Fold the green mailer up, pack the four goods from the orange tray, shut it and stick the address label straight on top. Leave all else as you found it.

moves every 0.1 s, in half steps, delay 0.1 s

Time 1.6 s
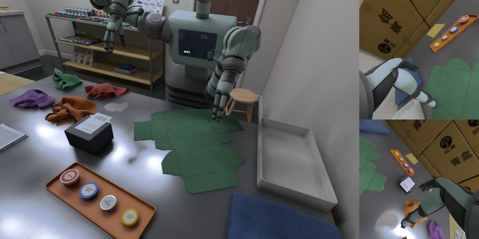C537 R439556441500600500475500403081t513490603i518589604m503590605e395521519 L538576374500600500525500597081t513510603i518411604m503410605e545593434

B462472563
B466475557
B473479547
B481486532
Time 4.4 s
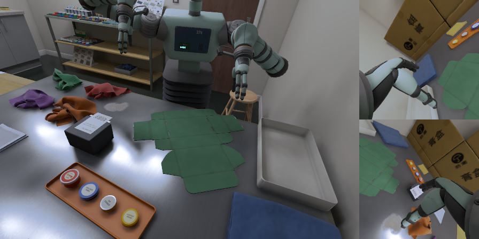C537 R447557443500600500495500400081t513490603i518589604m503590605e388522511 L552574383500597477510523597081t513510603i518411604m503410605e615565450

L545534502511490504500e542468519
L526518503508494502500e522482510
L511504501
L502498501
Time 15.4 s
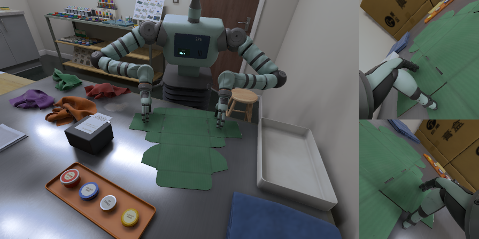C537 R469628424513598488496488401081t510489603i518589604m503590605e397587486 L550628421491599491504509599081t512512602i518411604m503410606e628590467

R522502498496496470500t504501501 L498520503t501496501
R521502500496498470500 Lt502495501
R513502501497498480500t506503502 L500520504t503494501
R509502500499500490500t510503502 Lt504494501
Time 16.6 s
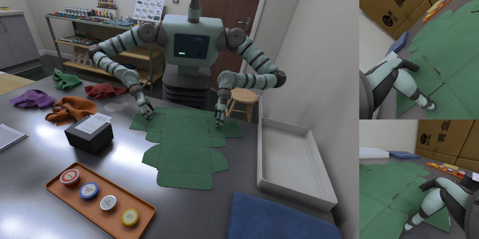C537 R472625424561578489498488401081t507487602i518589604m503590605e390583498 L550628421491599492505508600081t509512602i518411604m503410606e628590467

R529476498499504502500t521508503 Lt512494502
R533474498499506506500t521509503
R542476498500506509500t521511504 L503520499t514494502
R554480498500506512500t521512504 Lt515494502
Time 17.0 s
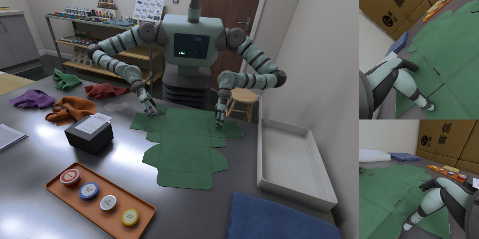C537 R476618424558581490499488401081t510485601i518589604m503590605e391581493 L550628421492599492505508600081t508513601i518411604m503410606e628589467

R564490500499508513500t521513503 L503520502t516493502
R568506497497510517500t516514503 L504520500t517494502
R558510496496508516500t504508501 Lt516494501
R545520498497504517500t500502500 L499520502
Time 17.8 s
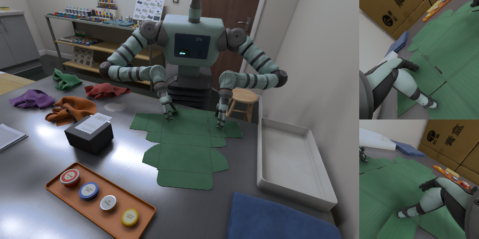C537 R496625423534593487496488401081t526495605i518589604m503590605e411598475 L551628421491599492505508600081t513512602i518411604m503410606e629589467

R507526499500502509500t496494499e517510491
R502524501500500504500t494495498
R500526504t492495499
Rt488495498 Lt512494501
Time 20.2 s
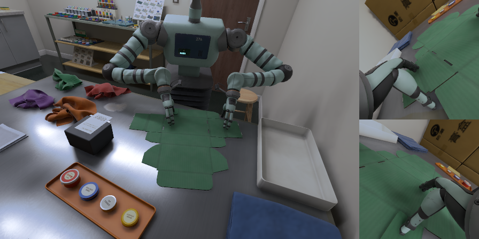C537 R498627422530595491496492400081t510481600i518589604m503590605e414598472 L557628422478597489504512599081t511512603i518411604m503410606e637584476

R497518494t488534505 L482504499500502525500t503499501
Rt489534505 Lt504497501
Rt490535505 L494502499500500512500t507497502
Rt491536505 L497502498501502523500t508496502
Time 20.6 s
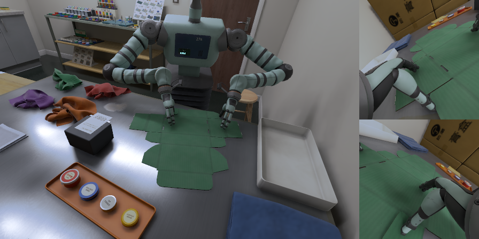C537 R498627422530595491496492400081t508483600i518589604m503590605e415598472 L555628422465593491504511599081t508512602i518411604m503410606e639584479

Rt493536505 L498498499499502530500t509497502
L498494499500502532500t509496502
Rt494536505 L497490496500502532500t510496502
Rt495537505 L495486497499502530500t511497502
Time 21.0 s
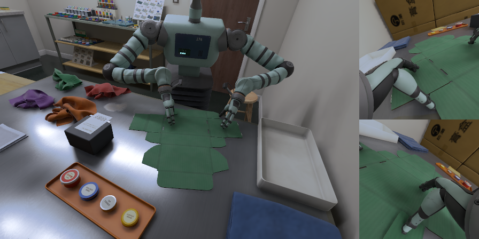C537 R498627422530595492496492400081t508484601i518589604m503590605e414598472 L556627422445583492504512599081t509511603i518411604m503410606e643582485

Rt496537505 L489484499502502522500t512496502
Rt497537505 L485482498500500512500
Rt498536505 L479478497501498503500t513497502e495500488
Rt499536505 L473474499500496496500e491500479
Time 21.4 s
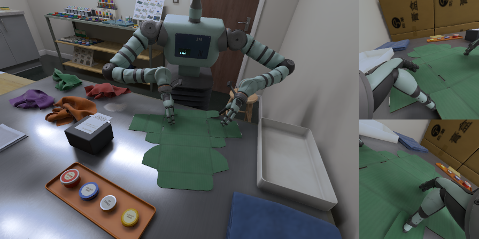C537 R498627422529595492497492400081t507487602i518589604m503590605e414597472 L554623422437578494505512599081t509511603i518411604m503410606e644581487

R495522493t501534505 L466474499500496491500t514496502
R494522494t503533505 L456476501499496490500
R494524494t505532505 L447484500498494487500t513494502
R493524492t506530504 L437496501499494486500
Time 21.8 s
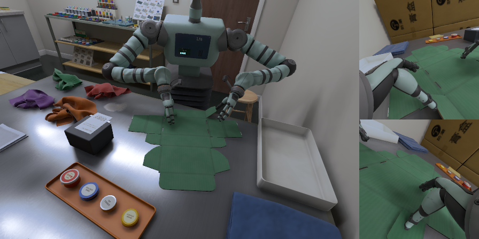C537 R497627422529595491497492400081t506491603i518589604m503590605e414597472 L548616422444583493506512599081t514513602i518411604m503410606e641580478

R493524492t506529504 L433514501498494483500t510492502
Rt506528504 L439528498495492481500t504494501
Rt505528504 L454526500496494482500t500497501
L465528501498496483500t498499501
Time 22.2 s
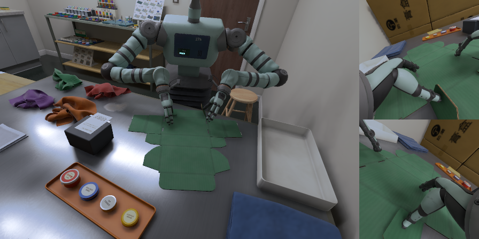C537 R496627422530595492497492400081t512489603i518589604m503590605e413597472 L535621422456590492504511599081t525506604i518411604m503410606e628592468

L474526501498498483500t496501500
Rt504529504 L481526501498498483500t496502500
R503522495489504499500 L488522498499498486500t495503499
L495518497t494503499e488504493
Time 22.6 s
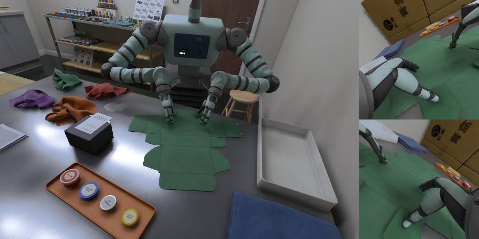C537 R496627422530595492497492400081t511489603i518589604m503590605e413597472 L531626422468594490504512599081t521508604i518411604m503410606e619597464

L500514500t493503499
Rt505529504 Lt491502499
L502512501t490503499
Lt488504498
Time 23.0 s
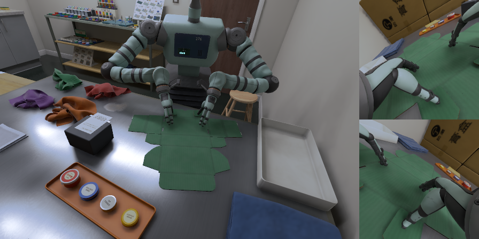C537 R496627422530595492497492400081t512490603i518589604m503590605e413596473 L531627422468594491504510599081t520508604i518411604m503410606e619596463

Lt487504498
R505516496t505528504 L503506499t486504498
R505502496 L504494500t486504498
R504488493490500494500t505526503 L504480497495498504500t487503498
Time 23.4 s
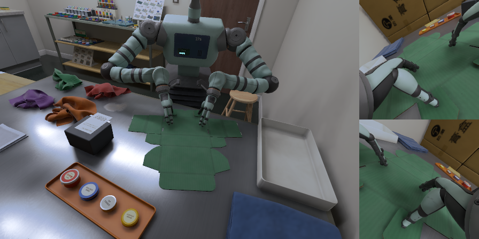C537 R496626422530595491497492400079t516498606i518589604m503590605e413597472 L531626422469595491504510599081t511511603i518411604m503410606e619596463

R497472496491494488500t501518501 L498468495496494511500
R480456503493492487500t499504500 L508462498498494512500t497501499
R458452506495496493500t498494500 L532458504t500499501
R440462505496500503500t496480498 L557464505498500495500t504498502
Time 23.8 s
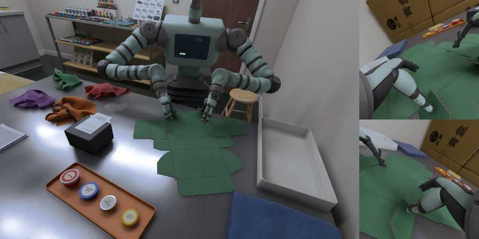C537 R492619421537592489501488401064t516513607i518589604m503590605e406591476 L534619421463592489499512599081t504513601i518411604m503410606e623593464

R427480503497502517500t497478497e454446520 L574480503498498483500t508498502e551446515
R431496484499504522500t497482497 L566496477498496478500
R447504452497504517500 L541508436495498481500t505499501
R459510431495502513500 L521514409493498484500
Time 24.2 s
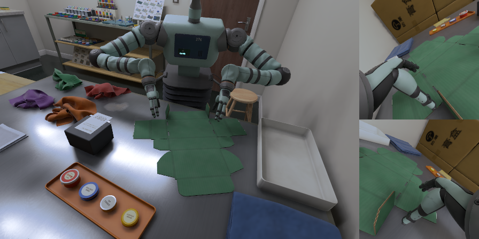C537 R477617416525596487500486401081t513491604i518589604m503590605e399582478 L547617415475596486500514599081t511511603i518411604m503410606e630584465

R461512427496502511500t500498499 L515516400494498485500
R466510426494502510500 L510516400496498486500
R474512424494502510500t500499500 L504516403497498489500t501500500
R482512421497502510500 L499516403497498489500e452498459
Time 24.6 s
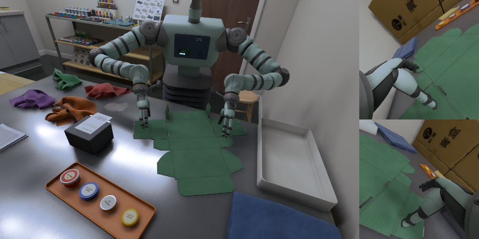C537 R469620399517597483500483401081t513490603i518589604m503590605e402581474 L550621392485598484500516599081t512511603i518411604m503410606e623584458

R490514421500502509500 L497516400497498489500e445494455
R493514418500502509500 L498512423498498492500
R496514417498502508500 L498506467
R498512439498500508500 L498502495
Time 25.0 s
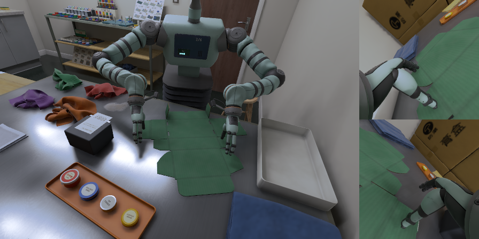C537 R467624380510598483500483401081t513489603i518589604m503590605e410582465 L550624376492598483500517599081t513511603i518411604m503410606e615583452

R500512475 L500506504
R502514497 L500512504
R501516503 L499514502
R501512503 L499510502
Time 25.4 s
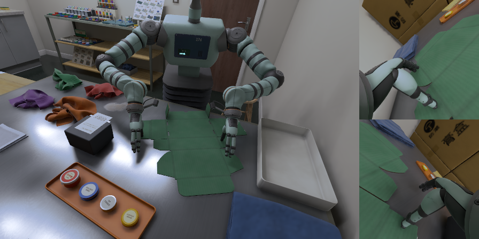C537 R467627376508598483501483402081t512489603i518589604m503590605e413583463 L550627376491598483500517598081t513511603i518411604m503410606e615584452

hold
hold
hold
R499484502t501500500e497490498 L500482500
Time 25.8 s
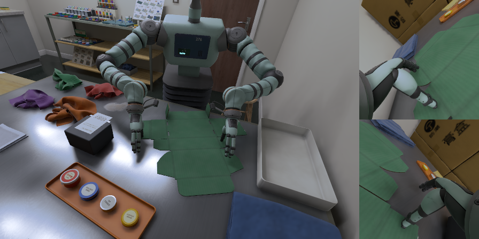C537 R467627376508598484501484401081t512489603i518589604m503590605e414583463 L550627377491598483500517599081t513511603i518411604m503410606e614584452

R504464500497500498500e494480494 L505464503498498499500
R532464493498490492500 L536476509497486501500
R554482485500480488500 L564502517499474502500
R549502466498482499500 L549508511500480500500
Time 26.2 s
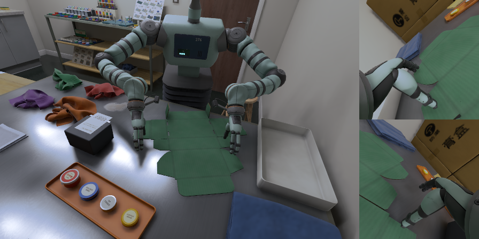C537 R473622374514598484508483402081t513490603i518589604m503590605e415580460 L558624378493598482489517598081t513511603i518411604m503410606e619583454

R532516451498488508500
R514520467498496508500 L502506501
R501516489498500503500 L499512502
R498514503 L498512503
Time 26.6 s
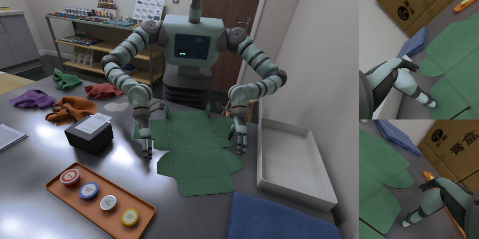C537 R477626367511598484513483402081t513490603i518589604m503590605e423581455 L560626378494598482486517598081t513511603i518411604m503410606e619584455

R500512504 L498510503
R501506503
L501506503
hold
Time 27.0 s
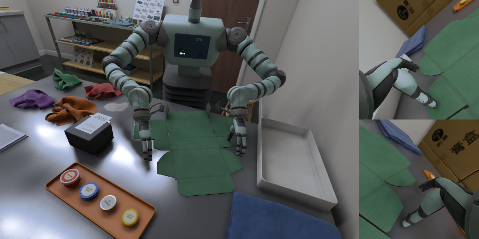C537 R477627367510598484513482402081t513490603i518589604m503590605e423582455 L560627378494598482486517598081t513510603i518411604m503410606e619585455

hold
R503502502 L499514502
R511502501499500497500 L499522502
R515502502501498487500 L499524502
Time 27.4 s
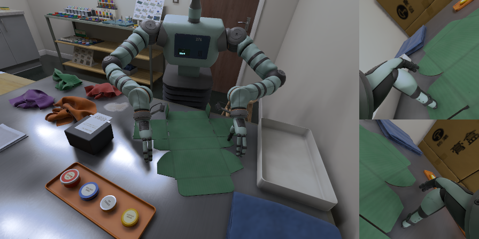C537 R478627367511598484513483402081t511489603i518589604m503590605e424582455 L560627378493598483486516598081t512511603i518411604m503410606e619585455

R518504501503494474500 L499522502
R521504500503494470500 L498522503
R520504502503496470500t503501501 L496522503t502499500
R513504501502498480500t506502501
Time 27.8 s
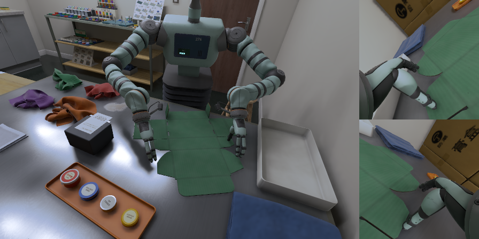C537 R482627368531594488514483402081t506488602i518589604m503590605e423583456 L559627378493599485487514598081t510511603i518411604m503410606e618585454

R509504500499500490500t510503502
R506502501500498484500t512503502 Lt505499501
R504500500501498473500t513504502 Lt506499501
R503498499502498469500t515504502 Lt507498501
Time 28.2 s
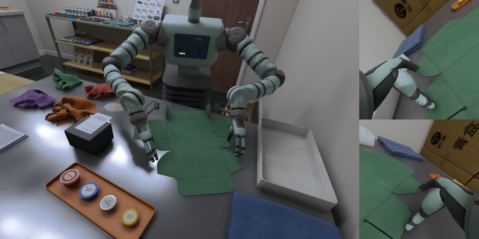C537 R482627368543590491515483403081t505487602i518589604m503590605e422584457 L559627378493599485487514598081t509511603i518411604m503410606e618585454

R504494500503496467500t517505503
R507490499503498467500t518505503 Lt508498501
R510486499502500471500t519505502 Lt509497501
R516482500501500482500t520506502 Lt510496501
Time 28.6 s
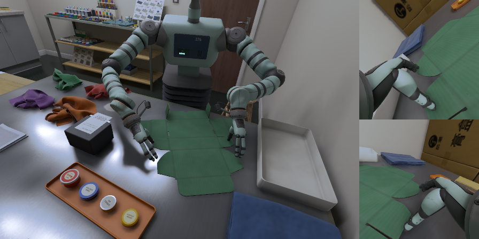C537 R482625368562579495515482403081t507487602i518589604m503590605e421587459 L559627378494599485487514598081t509512602i518411604m503410606e618585454

R522480501t520507503
R529476502500504500500t520508503 Lt512495501
R535476503499506506500t520509503 Lt513495501
R545478502500508509500t520510503 L502520501
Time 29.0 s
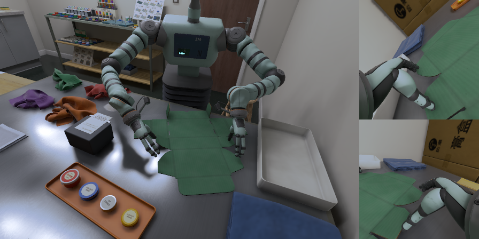C537 R485618368561579495516482403081t512486602i518589604m503590605e421584458 L559627378494599485488514598081t508511602i518411604m503410606e618585455

R554486505499508511500t518511503 L503520499
R562500505497508514500t512512503e520486481 L504522497t514497501
R559502501496508516500t502508502 Lt514496501
R551506503495506518500t498504501 L500522500t513495501
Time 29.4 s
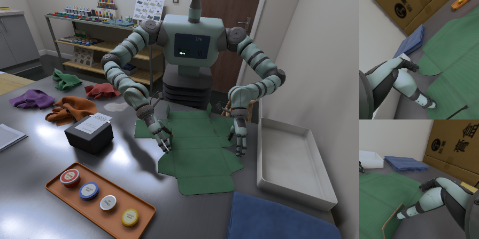C537 R495617370554584494514483402081t529495604i518589604m503590605e423580454 L560627378494599485487514598081t512511602i518411604m503410606e619584455

R544520504495504518500t495501501
R536526504497504517500t494499500 Lt512494501
R532530504497504517500t494497500
R524528502496504519500t492495499 Lt511495501
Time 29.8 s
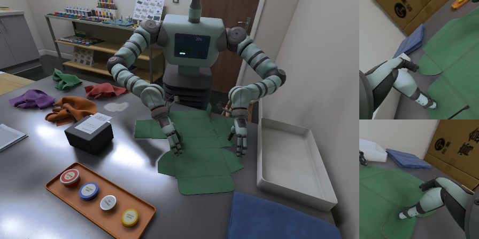C537 R504621371542590490514483402081t524496605i518589604m503590605e430582452 L560627378494599485487514598081t513512602i518411604m503410606e619584455

R515526502497504517500t492495499
R506526501499502511500t494495498
R500524500t493496498 Lt510495501
R499526502t492496498
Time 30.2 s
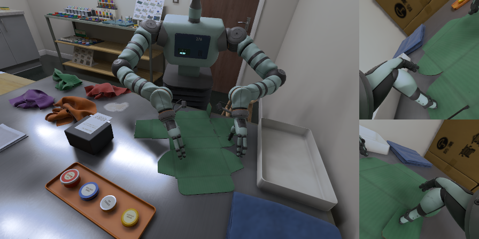C537 R506625371533594488514483402081t519492604i518589604m503590605e436583450 L560627379494599485487514598081t513511602i518411604m503410606e619584455

Rt492495498
Rt490494498 Lt509496501
R500526500t489493497
R500526500 Lt509495501
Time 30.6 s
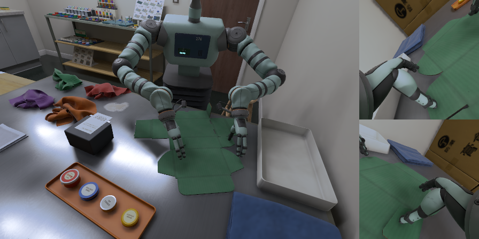C537 R507626371533594490514485402081t519493604i518589604m503590605e436583450 L560627379493599485487514598081t513511602i518411604m503410606e618584455

Rt488494497
Rt486494496 Lt508495501
Rt492493497
Rt487493496 L498512499
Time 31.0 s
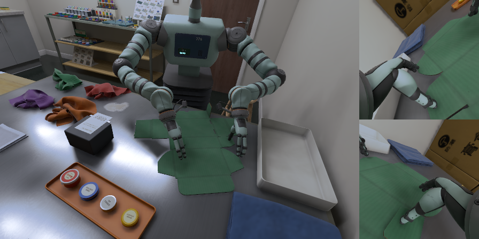C537 R507626371533594490513485402081t517493604i518589604m503590605e437583450 L560627379493599485487514598081t513511602i518411604m503410606e619584455

R495524497t487493496 L504496497e507498504
R494524494t485493495 L519484499t507496501
R494522494t484494496 L547482506t503497500
R492520498 L550488512496502500500t495502501
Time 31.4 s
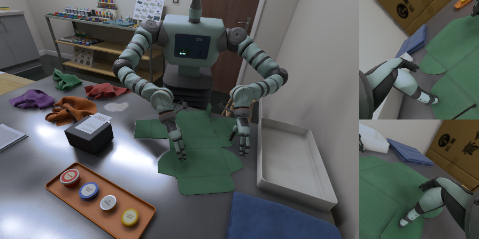C537 R507627369533594491513486402081t517485601i518589604m503590605e437583449 L566625379494598483487516598081t520507603i518411604m503410606e624582457

Rt486500498 L526500508t494503500
Rt488501499 L503510502t494503500
Rt491501499 L496516500t497502500
Rt493502500 L494512499
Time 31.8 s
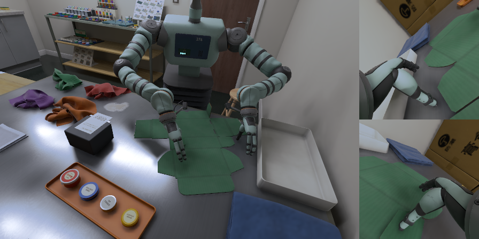C537 R507626369533594490513485402081t516484601i518589604m503590605e437583449 L570627380493598482488517598081t514510603i518411604m503410606e626582460

Rt494503500 L492504498
Rt491504500 L489502499499500506500
R498520503t492505501 L484502500496502519500
Rt493506501 L480502498496504528500
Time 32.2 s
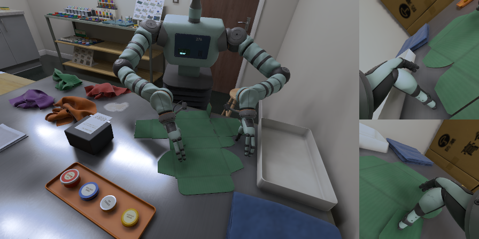C537 R507626369533594490513485402081t517485601i518589604m503590605e437583449 L567628380487597481487517598081t511511603i518411604m503410606e626583460

R499520502t493507502 L480502498497506530500
R499520502t494507502 L483502497497504526500
Rt498508502 Lt505499501
Rt495509502 L494502499499502511500t508498501
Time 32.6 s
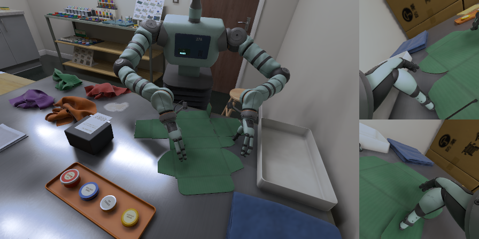C537 R507626370532594491514486402081t515486601i518589604m503590605e438583449 L565627379470593480487517598081t507512602i518411604m503410606e627585463

Rt496510502 L494502499497504521500t510498502
Rt495511503 L497500498495504529500t511498502e514504517
Rt495511502 L498496499494504531500t513497502
Rt497512502 L497492498496502532500t514497502
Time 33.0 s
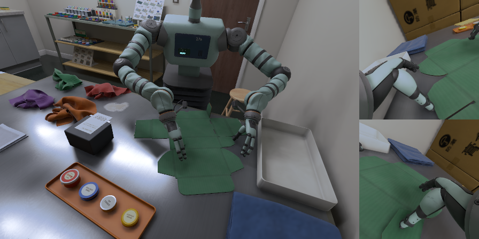C537 R507626370532594491514486402081t515487602i518589604m503590605e437582449 L565627379456587480489517598081t506512602i518411604m503410606e630584465

Rt496513503 L495488497497502530500t515497502
Rt497514503 L490486497496502523500t517497502
Rt497513502 L483482497499500513500t518496502
Rt496513502 L477480496500498504500
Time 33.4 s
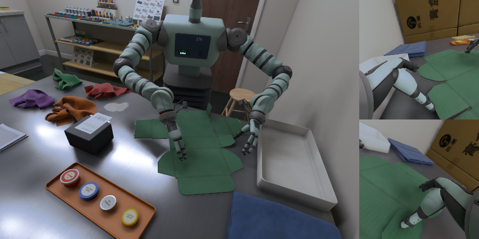C537 R507626370532594491514486402081t514487602i518589604m503590605e437582449 L564623379440577479489517598081t507512602i518411604m503410606e633583468

Rt497512502 L471476495499496497500t519495502
R497524496 L462476495502494492500t518494502
R497524494t498509501 L453480494501494489500t519493502
R496526495t500506500 L445488492500494488500t516492502
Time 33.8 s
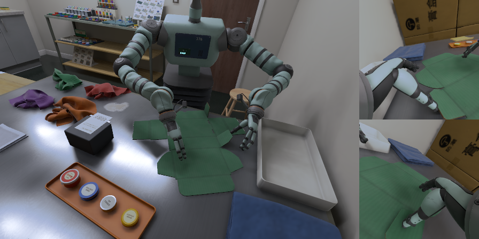C537 R507626370532594491515486402081t511490603i518589604m503590605e437582449 L560617379443580480489517598081t514514602i518411604m503410606e632582466

Rt499505500 L437500490502492485500t512491502
R497526494t498504499 L438510488501492482500
Rt497505500 L450514490499494481500t498497501
L459524495499496481500t495499501
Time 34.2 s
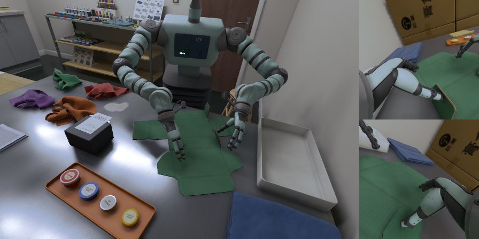C537 R506626370532594492514486402081t515488601i518589604m503590605e437582449 L547618377456587480488517598081t528506604i518411604m503410606e621586457

L464528496501496482500t493500501
Rt496507502 L471530495503496483500t496502500
Rt496508502 L479526497503496483500t496503499e467504481
R499524497 L488522498501498487500t496503499
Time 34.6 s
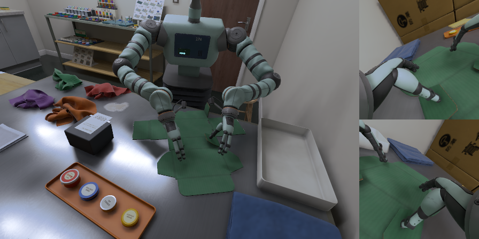C537 R506626370532594491514486402081t514488602i518589604m503590605e437582449 L541625376468593480487517598081t523507604i518411604m503410606e612588452

Rt497509502 L494518499499500493500t494504499
L498514499t492503499
Lt490503499
Lt489504499
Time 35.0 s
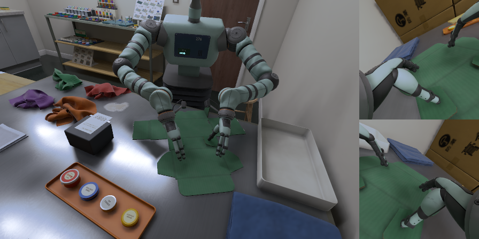C537 R506626370532594491514486402081t514489602i518589604m503590605e437582449 L540626376471594480488517598081t521508604i518411604m503410606e611588452

Lt487504498
Lt486504498
Rt496507501 L502514501498500499500t485504497
Lt485504497
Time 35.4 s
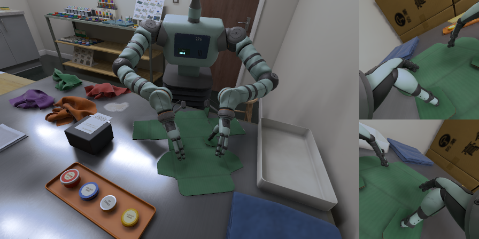C537 R506626370532594491514486402081t514489602i518589604m503590605e437582449 L540626376471594481487516598081t516510604i518411604m503410606e610588451

Lt486503497
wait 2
Lt489500498
Lt491500499
Rt495506501 Lt492499499
R501524498
R498524499 L503512499t493498500
